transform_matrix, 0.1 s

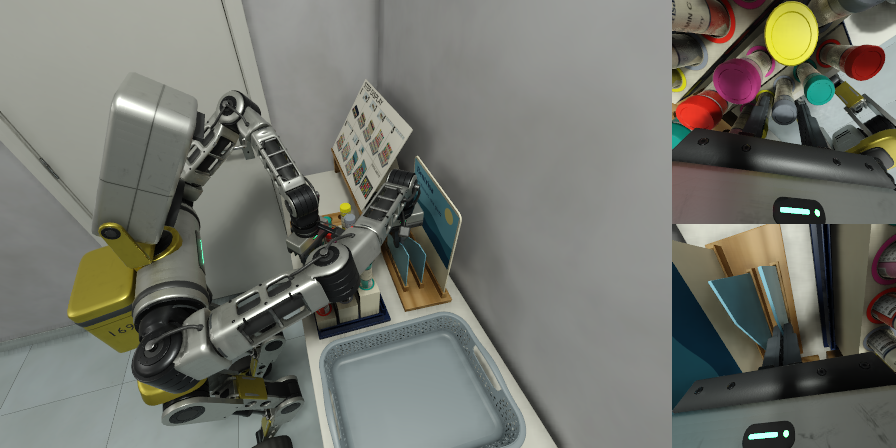R 593 -51 147, 4 -1 -100, -98 20 -4, 2. L 351 -11 157, 0 0 -100, -86 -52 0, 40. Base. Camera 257 -520 791, 23 67 -70, 92 -39 -8
right matrix: -0.203 -0.978 0.041 0.593 -0.979 0.203 -0.008 -0.051 0.000 -0.041 -0.999 0.147; gripper: 0.002
left matrix: 0.516 -0.857 -0.003 0.351 -0.857 -0.516 -0.003 -0.011 0.001 0.004 -1.000 0.157; gripper: 0.040
base: 0.000 0.000 0.000

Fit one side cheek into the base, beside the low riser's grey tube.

right matrix: -0.195 -0.980 0.041 0.589 -0.981 0.195 -0.008 -0.056 0.000 -0.041 -0.999 0.176; gripper: 0.000
left matrix: 0.517 -0.856 -0.003 0.352 -0.856 -0.517 -0.003 -0.010 0.001 0.003 -1.000 0.185
